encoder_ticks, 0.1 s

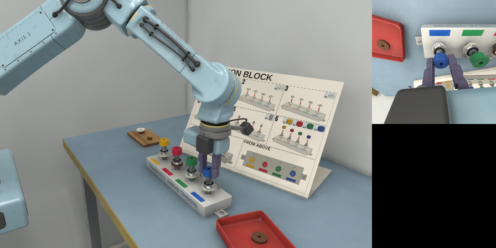R joints 13 50 -34 86 15 64 93, 550 -319 91, 0 0 -100, -22 98 0, 25. Torso joints 518. Camera 161 -805 427, 51 79 -34, 84 -54 0
2194,2616,1657,3026,2221,2771,3111,25,518

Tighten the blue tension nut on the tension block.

2143,2641,1560,3039,2291,2812,3364,0,518
